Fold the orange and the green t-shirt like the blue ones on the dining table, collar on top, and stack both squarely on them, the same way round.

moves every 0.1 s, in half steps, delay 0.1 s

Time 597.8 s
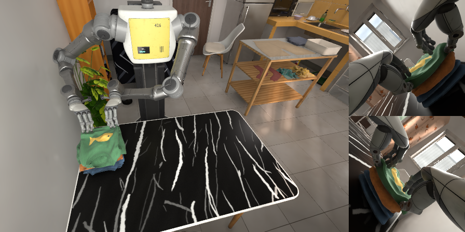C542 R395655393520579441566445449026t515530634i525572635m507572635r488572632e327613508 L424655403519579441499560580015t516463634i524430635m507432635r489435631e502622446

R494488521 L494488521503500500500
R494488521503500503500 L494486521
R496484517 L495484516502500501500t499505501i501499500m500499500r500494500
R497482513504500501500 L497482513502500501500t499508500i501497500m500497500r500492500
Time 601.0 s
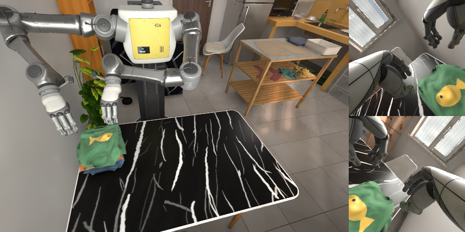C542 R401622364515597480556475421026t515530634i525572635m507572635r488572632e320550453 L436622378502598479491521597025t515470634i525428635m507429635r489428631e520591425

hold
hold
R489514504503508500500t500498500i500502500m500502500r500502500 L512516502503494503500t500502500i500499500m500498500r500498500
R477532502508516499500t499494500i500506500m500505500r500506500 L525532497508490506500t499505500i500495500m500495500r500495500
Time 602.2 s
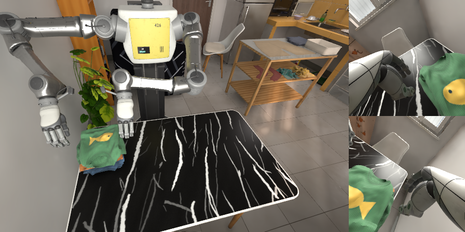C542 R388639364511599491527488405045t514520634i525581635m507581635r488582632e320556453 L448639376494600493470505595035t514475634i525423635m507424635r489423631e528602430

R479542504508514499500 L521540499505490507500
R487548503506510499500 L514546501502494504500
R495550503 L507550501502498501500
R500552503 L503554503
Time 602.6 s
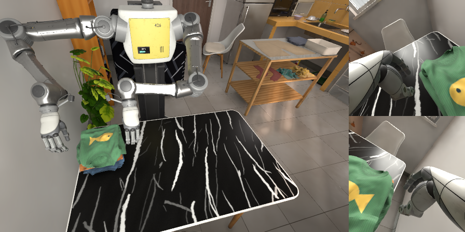C542 R384649364512599495518493402045t514520634i525581635m507581635r488582632e320562452 L452649376490599496464500593035t514475634i525423635m507424635r489423631e531608434

R500554503 L500554503e494518511
R500554503 L500554503e495516509
R502554504 L503554503e494518511
R503550503 L503550503e493518512
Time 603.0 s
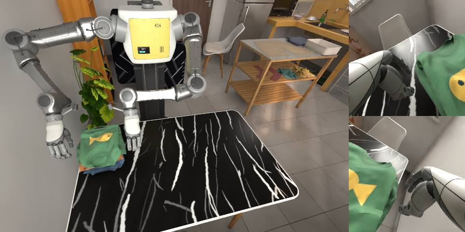C542 R384662365512599495518493402045t514520634i525581635m507581635r488582632e321573452 L452661376491600497464500593035t514475634i525423635m507424635r489423631e530613436

R503530503 L502530504
R500508503 L500510503
hold
hold
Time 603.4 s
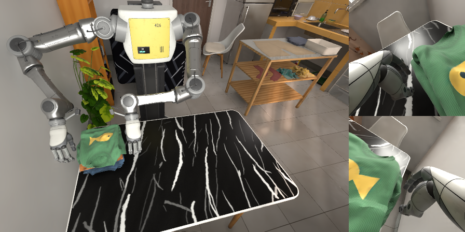C542 R384667365512599495518493402045t514520634i525581635m507581635r488582632e322579452 L452667376490599497464500593035t514475634i525423635m507424635r489423631e530615438

R506498502 L499496502
R510498503 L494496501
R512496505 L493498499
R512496505 L491498498
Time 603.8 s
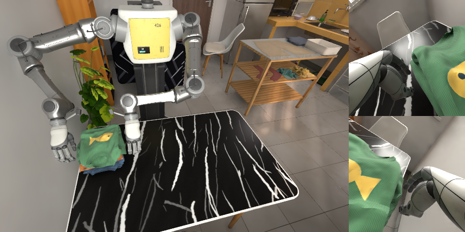C542 R385667365512599495518493402045t514520634i525581635m507581635r488582632e322580452 L451667376490599497464500593035t514475634i525423635m507424635r489423631e529615438

R512498505 L490496500
R512498505 L492496501
R512498505 L494498501
R512498505 L493498499
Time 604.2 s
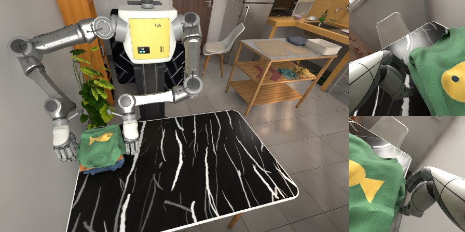C542 R387667365512599495518493402045t514520634i525581635m507581635r488582632e322580452 L449667375490599497464500593035t514475634i525423635m507424635r489423631e527615438

R512496505 L493498499
R512496505 L492496501
R510498503 L492496501
R510498503e505502491 L493498499
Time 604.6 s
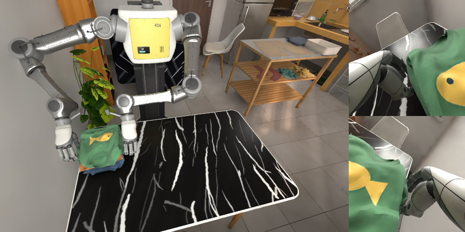C542 R389667366512599495518493402045t514520634i525581635m507581635r488582632e323581451 L447667375490599497464500593035t514475634i525423635m507424635r489423631e525615437

R511498506e505500491 L493498499499498502500
R511496506 L493498499
R512496505 L492498501
R512498505 L492498501498500499500
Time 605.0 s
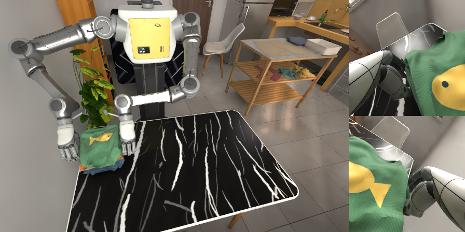C542 R391667366511599495518493402045t514520634i525581635m507581635r488582632e323581450 L445667374490599496464500593035t514475634i525423635m507424635r489423631e523615437

R512498505 L493498499
R512498505 L493498499
R512498505 L492498501e492488491
R510498503 L492498501e493482486
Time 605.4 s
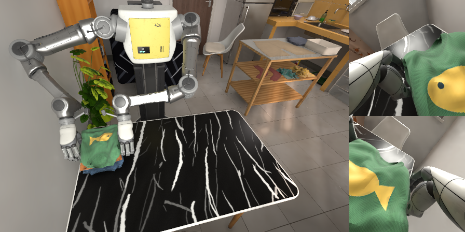C542 R393667367512599495518493402045t514520634i525581635m507581635r488582632e324583450 L444667374491599496463501593035t514475634i525423635m507424635r489423631e521614437

R507498504 Li500501500
Ri500501500
hold
Ri500501501
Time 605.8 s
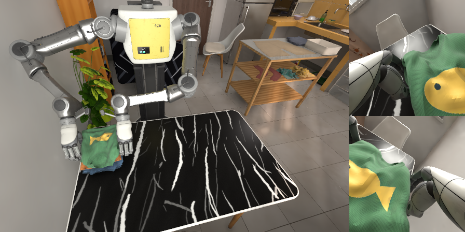C542 R394667367511599495518493402046t514520634i525582635m507581635r488582632e324583449 L442667373491599495464501593035t514475634i525423635m507424635r489423631e520612436

R500498500 L503500503
R486498499 L516500505
R471500494 L531500510
R462498492 L538498510502500501500
R462496492500502500500i500500499 L535496511
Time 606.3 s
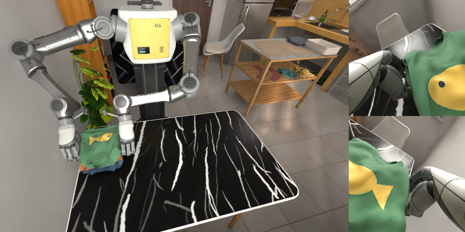C542 R391667366512599495518493402046t514520634i525582636m507581635r488582632e323582450 L446667374490599496464501593035t514475634i525424635m507424635r489423631e523613436

R468490495 L529492508
R475482495 L524484509
R487472497 L514472509e514486493
R498462499 L506462508e507480488
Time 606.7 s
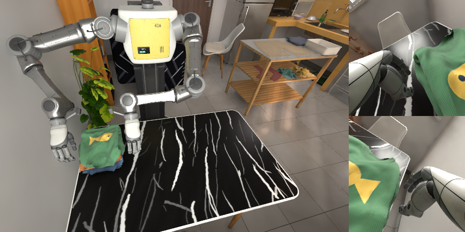C542 R384666364512599495517493402046t514520634i525582635m507581635r488582632e322578452 L452666376490599496464500593035t514475634i525424635m507424635r489423631e530614437

R503458500 L502458507
R503458500 L502458510
R503458500 L502458510
R503458500 L502458507
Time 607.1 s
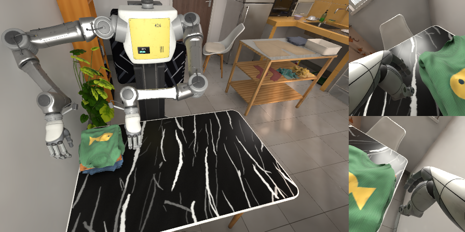C542 R384658364512599495517493402046t514520634i525582635m507581635r488582632e321571451 L453657377490599496464500593035t514475634i525424635m507424635r489423631e532611435

R503458500499498502500 L499460507500502497500
R507458501496494502500 L496460507497504497500
R510458503493492502500 L492460506494506495500e491476485
R515460504492490501500 L486460507494506492500e487472484
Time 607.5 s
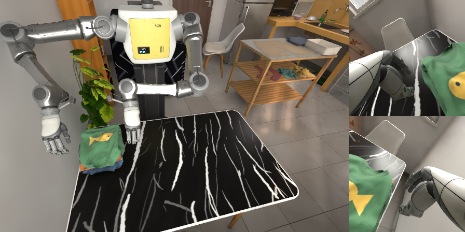C542 R385649363511599494519492402046t514520634i525582635m507581635r488582632e320564452 L452649378491599495465501594035t514475634i525424635m507424635r489423631e532608433

R516462505490488502500 L485462506494508492500
R515462504490488502500 L483462504491508492500
R516460505490488502500 L485460506491508492500
R516460505490488502500 L485462506491508492500
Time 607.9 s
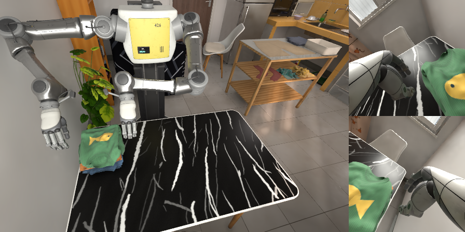C542 R387642363510599489526486404046t514520634i525582635m507581635r488582632e320560453 L450642379495599491470507595035t514475634i525424635m507424635r489423631e530603430

R516460505490488502500 L485462506491508492500
R515460504492488501500 L485462506494508492500
R515462504492488501500 L485462506494508492500e483470486
R515464504492488501500 L485464506492508494500e486470486
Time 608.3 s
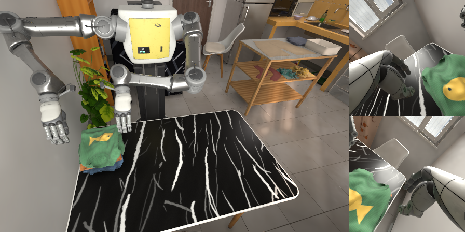C542 R391632364510598482536480409046t514520634i525582635m507581635r488582632e319555455 L446633379501599484477516596035t514475634i525424635m507424635r489423631e527598428

R510476503493492502500 L492476504494504495500
R505490504497498500500
hold
hold
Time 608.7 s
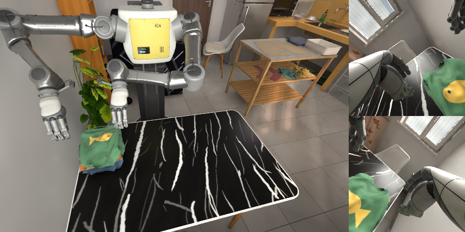C542 R393628364510597478541476412046t514520634i525582635m507581635r488582632e319553456 L444628380504598480481521596035t514475634i525424635m507424635r489423631e525594426

L502498504
hold
Lt500498500i500495501m500499500
Lt503484500i502474500m500486503r500494501
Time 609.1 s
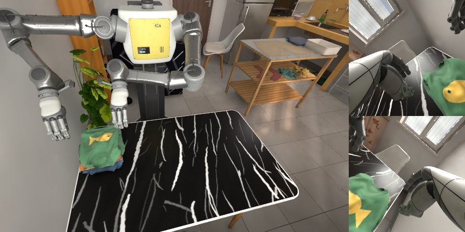C542 R393628364510597478541476412046t514520634i525582635m507581635r488582632e319553456 L444628380504598480481521596035t514475634i525424635m507424635r489423631e525594426

Lt508456493i503450491m500455502r498473502
Lt513435476i503441478m499436491r496453496
Lt512442470i502453472m498437476r494441481
Lt508463473m498464479r495456478
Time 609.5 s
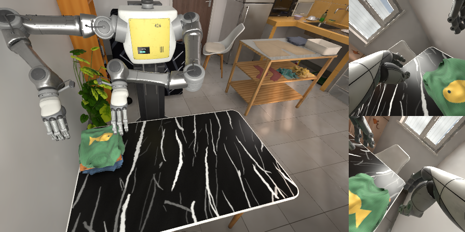C542 R393628364510597478541476412046t514520634i525582635m507581635r488582632e319553456 L444628380504598480481521596039t525420621i528363621m506365633r486383631e525594426

Lt503486488i500489489m499486489
Lt501495494m500492492r498490490
Li500498498r499493493
L495508503m500495495
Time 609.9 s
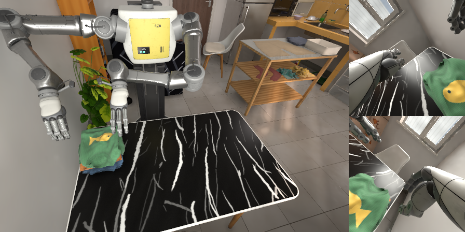C542 R393628364510597478541476412046t514520634i525582635m507581635r488582632e319553456 L444628380504598480481521596037t530397603i529346605m505340615r482349610e525594426

L484524510499498502500
L476536514497496500500
L473540514497496500500t500499500
L472540516497496500500e467510506
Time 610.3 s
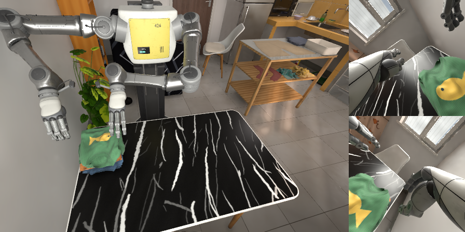C542 R393628364510597478541476412046t514520634i525582635m507581635r488582632e319553456 L440634381505598479479522595039t530396601i529345605m505335610r481344606e521597427

L475540515497496500500e466494501
L474540513496496499500e466486498
L473540514497496500500e461484497
L473540514498496499500e460484498
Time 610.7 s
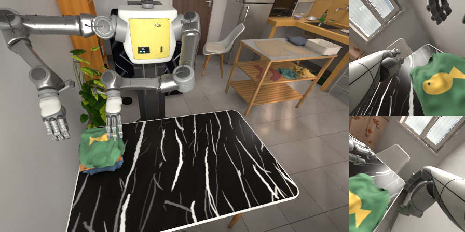C542 R393628364510597478541476412046t514520634i525582635m507581635r488582632e319553456 L434643384506597477476524594039t531395601i529345605m505335610r481344606e514597428

L475538515498496499500e459486500
L475538515497496500500e459488503
L473538514497496500500e455488504
L480530512499496502500e462490505
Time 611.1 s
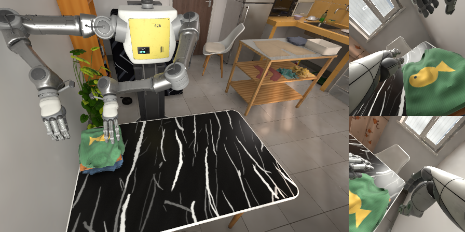C542 R393628364510597478541476412046t514520634i525582635m507581635r488582632e319553456 L428652386507597476473525593039t531395601i529345605m505335610r481344606e506594428

L492512506
L500500503500500500500
hold
hold
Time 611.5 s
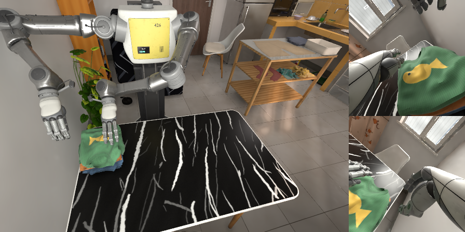C542 R393628364510597478541476412046t514520634i525582635m507581635r488582632e319553456 L426655387507597475472526592039t531395601i529345605m505335610r481344606e501593429

L500500503
L503504503
L505508504
L505510504
L503510505
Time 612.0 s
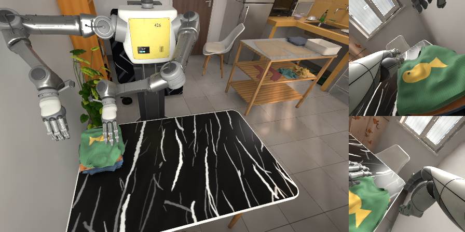C542 R393628364510597478541476412046t514520634i525582635m507581635r488582632e319553456 L426657387507597475472526592039t531395601i529345605m505335610r481344606e502593429

L503508505
L505508504
L505508504
L505510504
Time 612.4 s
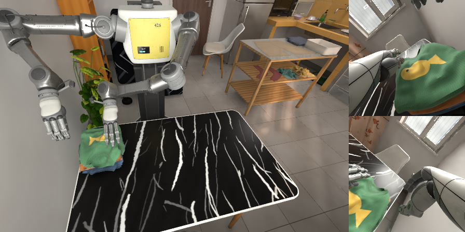C542 R393628364510597478541476412046t514520634i525582635m507581635r488582632e319553456 L426659388507597475472526592039t531395601i529345605m505335610r481344606e502595429

L503510503
L500510503
L500508503
L500508503
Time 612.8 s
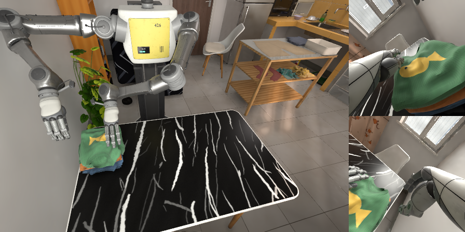C542 R393628364510597478541476412046t514520634i525582635m507581635r488582632e319553456 L427662388508597475472526592039t531395601i529345605m505335610r481344606e502596430

L502510501
L502510501
L500508503
L500508503
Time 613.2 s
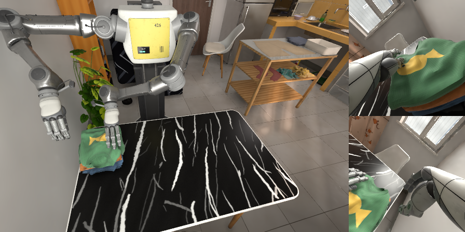C542 R393628364510597478541476412046t514520634i525582635m507581635r488582632e319553456 L427664388507597476472526592039t531395601i529345605m505335610r481344606e501598431

L503510503e492500501
L503510503
L502508501
L502508501
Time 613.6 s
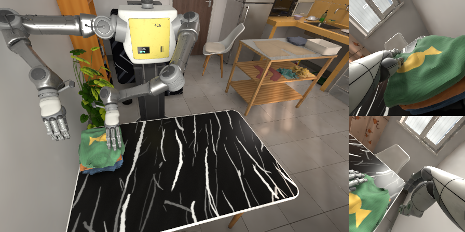C542 R393628364510597478541476412046t514520634i525582635m507581635r488582632e319553456 L427667388508597475472526592039t531395601i529345605m505335610r481344606e501598431

L502510501
L500510503e495516509
L502510504e498522512
L503510503e498522512
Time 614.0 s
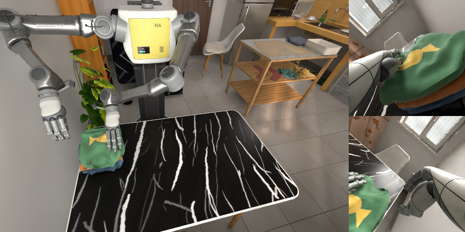C542 R393628364510597478541476412046t514520634i525582635m507581635r488582632e319553456 L426669388508597475472526592038t531395601i529345605m505335610r481344606e500600432

L502510501t500501501e497520510
L500510503
L500510503
hold
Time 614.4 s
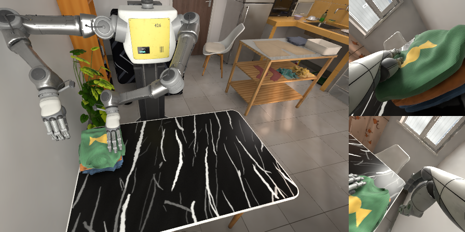C542 R393628364510597478541476412046t514520634i525582635m507581635r488582632e319553456 L427672388508597475472526592038t531394600i529345605m505335610r481344606e501604434

Lt499502502
L503500503
Lt499503503
hold
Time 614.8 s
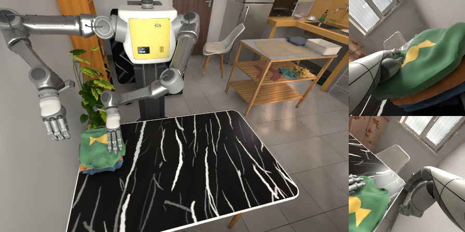C542 R393628364510597478541476412046t514520634i525582635m507581635r488582632e319553456 L427672388508597475472526592038t531394600i529345605m505335610r481344606e501605434

Lt499503504
hold
L500500503
L500502503
L502506501
